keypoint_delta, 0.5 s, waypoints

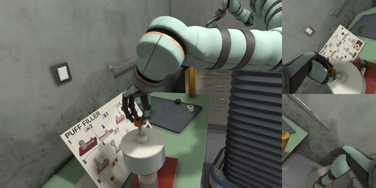R 478 91 1163, 0 100 0, -74 0 68, 81, tips 13 -10 103, 18 89 104, 3 90 105. L -32 206 343, 0 100 1, 76 1 -65, 18, tips 12 -25 104, 18 -54 105, 4 -56 105. Base. Camera 489, -5 38 92, 99 13 0

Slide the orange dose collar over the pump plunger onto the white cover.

R500500500t500500500 L501512500488499511511499491t500490497i500506498m500505499 B500500500
